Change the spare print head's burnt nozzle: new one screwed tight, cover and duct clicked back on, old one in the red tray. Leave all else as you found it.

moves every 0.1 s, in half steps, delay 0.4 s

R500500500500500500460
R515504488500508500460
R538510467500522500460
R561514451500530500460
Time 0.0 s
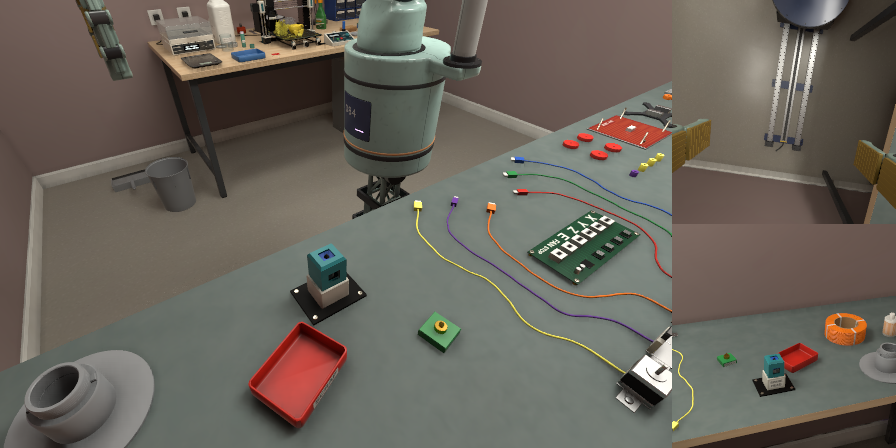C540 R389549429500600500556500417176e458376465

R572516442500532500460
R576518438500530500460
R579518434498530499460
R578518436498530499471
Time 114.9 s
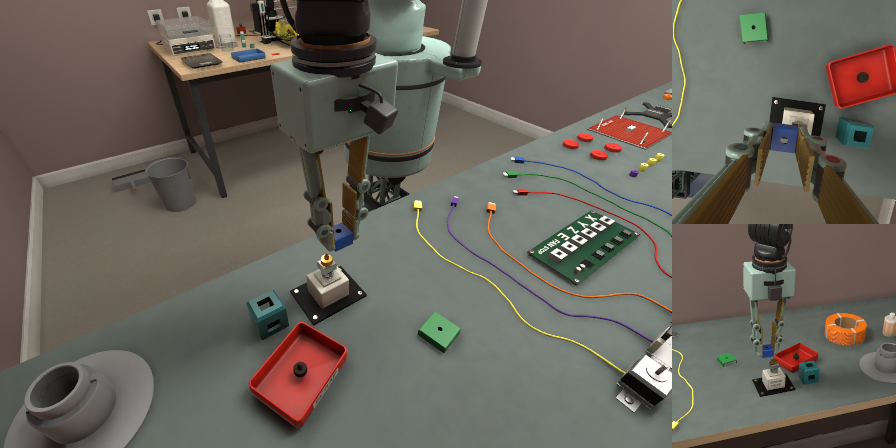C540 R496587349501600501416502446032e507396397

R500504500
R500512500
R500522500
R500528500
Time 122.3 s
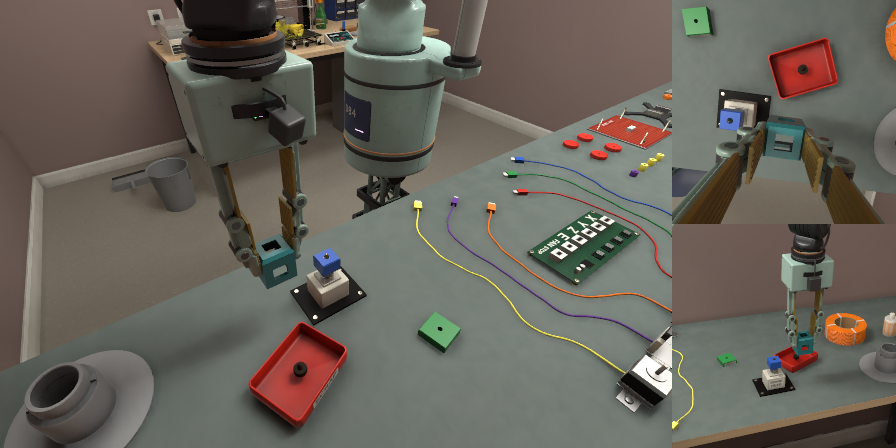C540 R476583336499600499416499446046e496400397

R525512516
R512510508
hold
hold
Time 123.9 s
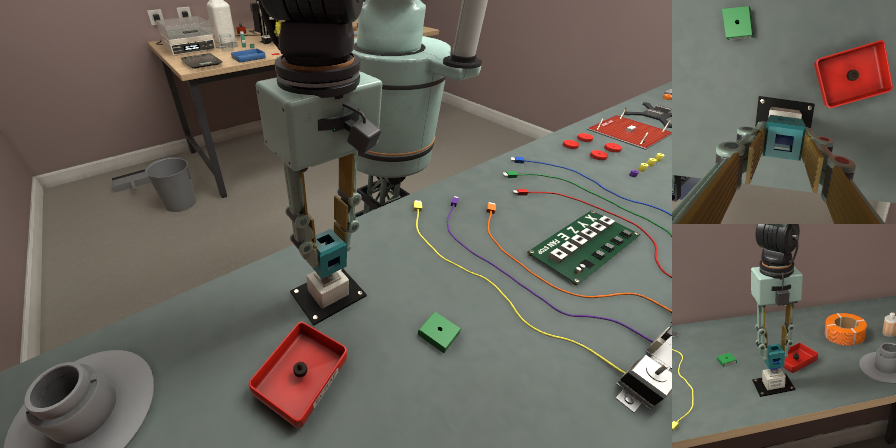C540 R493592347500600500416500446046e505400394

R500522500
R500540500
R498542499
R500532500
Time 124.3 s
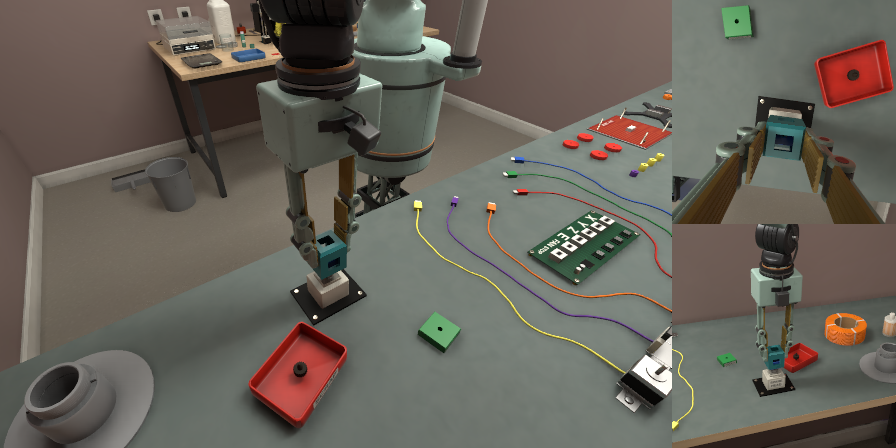C540 R493592347500600500416500446046e505400394

R500526500
R501530498
R500532500
hold
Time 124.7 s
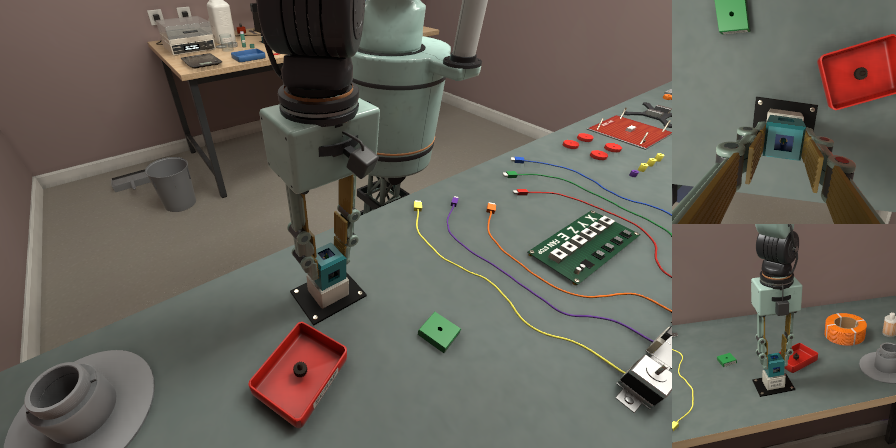C540 R493599347500600501416501446046e504405389

hold
R501514498
R501500498
R500496500
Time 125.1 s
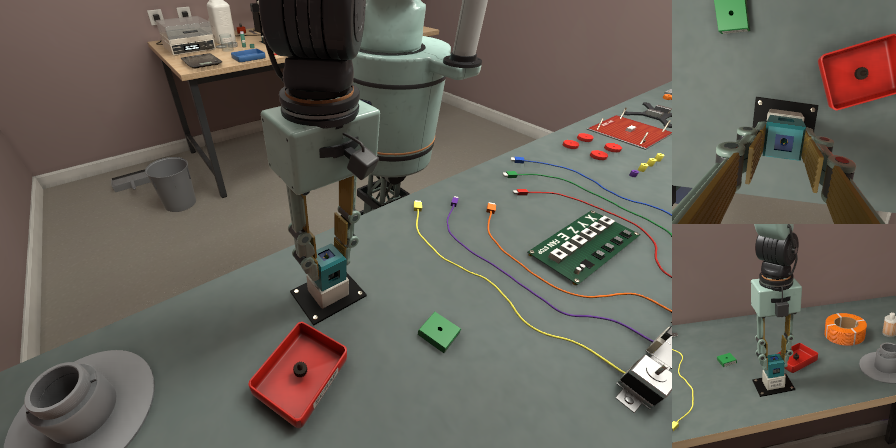C540 R493600347500600500416500446046e503406388

hold
hold
R501496498500500500528
hold
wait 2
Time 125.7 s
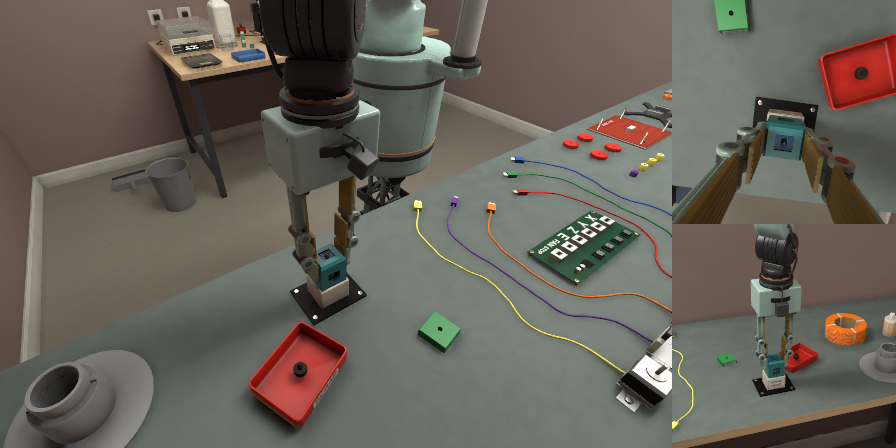C540 R493600347500600500416500446046e504405389

hold
hold
R499482502
R500450500
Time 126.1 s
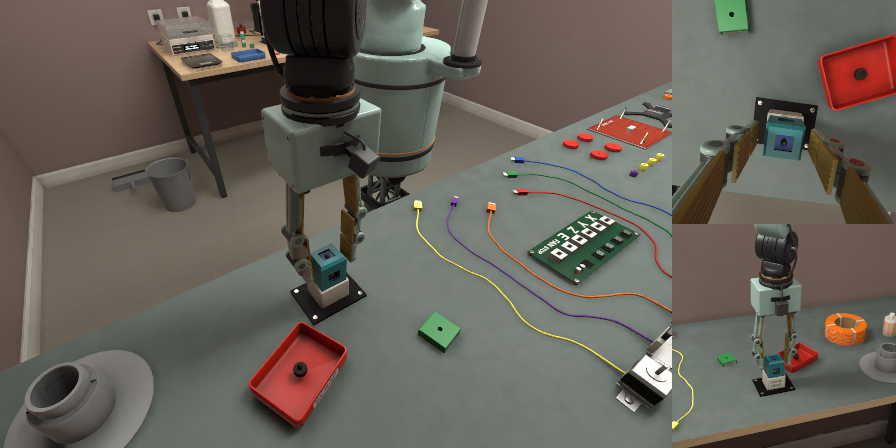C540 R493599347500600500416500446075e504405389

R500418500500500500525
R500402500
R500406500
R500420500
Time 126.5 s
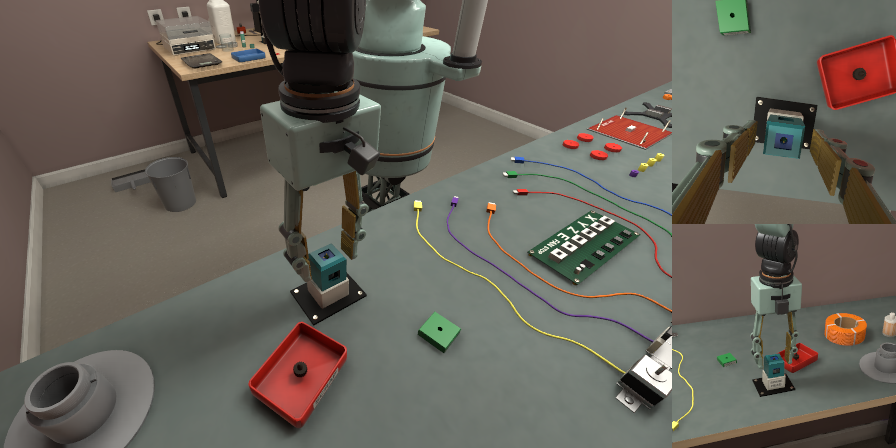C540 R493596347500600500416500446075e504404390

R500448500
R500478500
hold
hold
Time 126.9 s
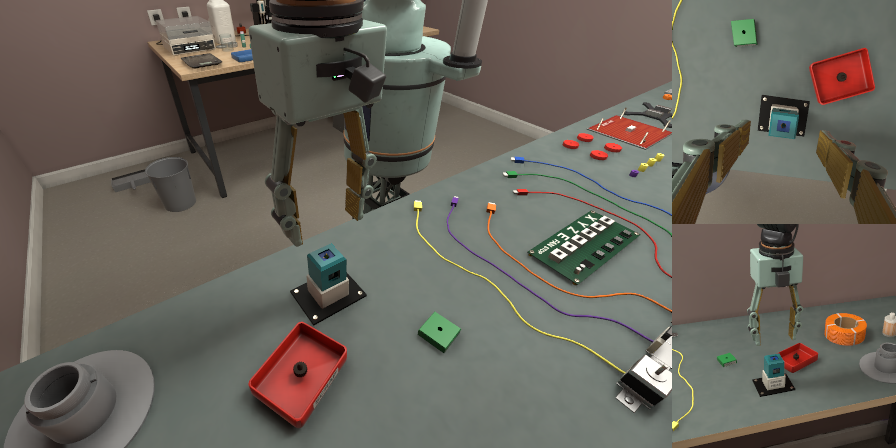C540 R493576347500600499416499446099e507391403

hold
hold
hold
hold
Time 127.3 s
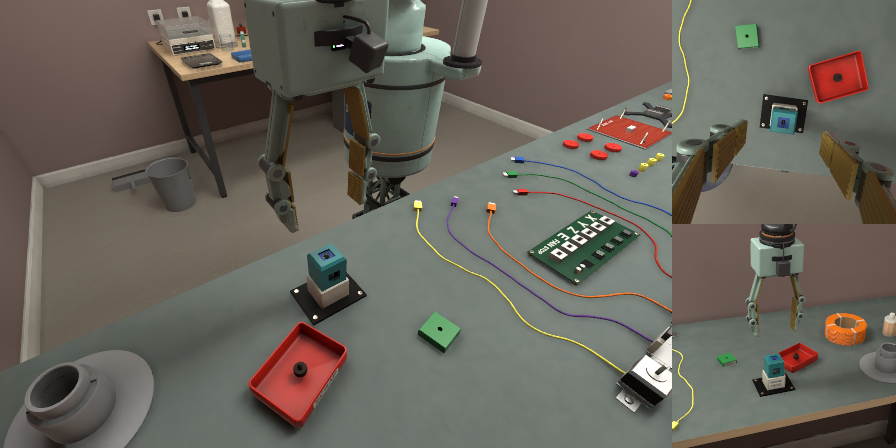C540 R493571347500600500416500446100e508387408

hold
hold
hold
hold
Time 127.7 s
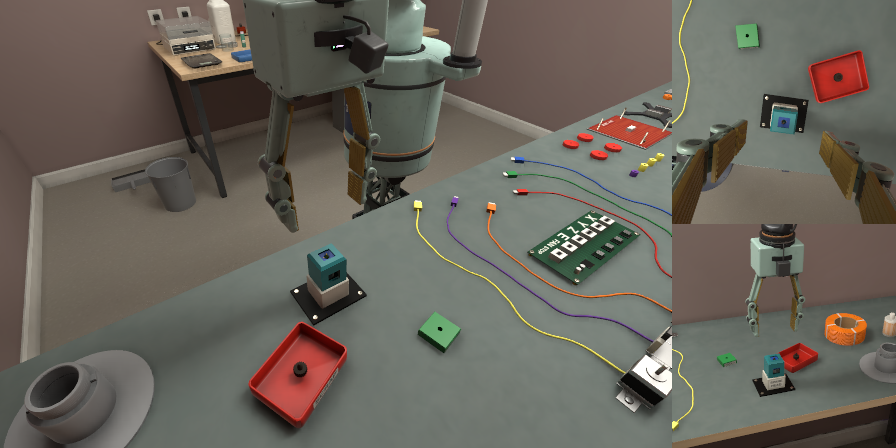C540 R493571347500600500416500446100e508387408

hold
hold
hold
hold
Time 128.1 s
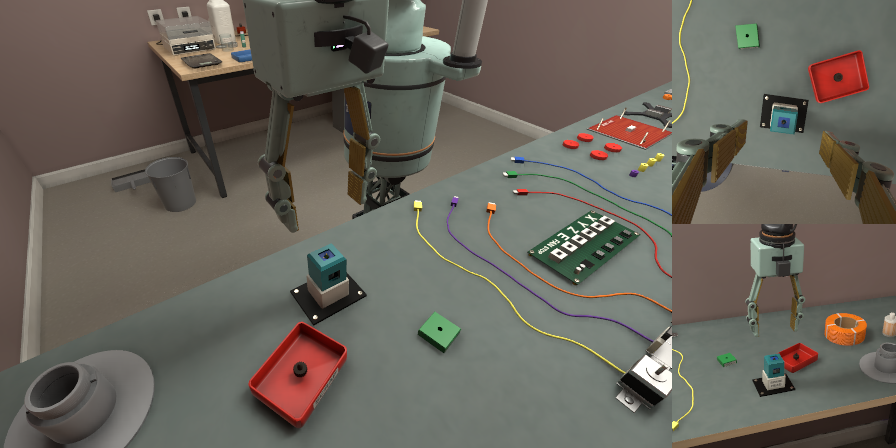C540 R493571347500600500416500446100e508387408

done
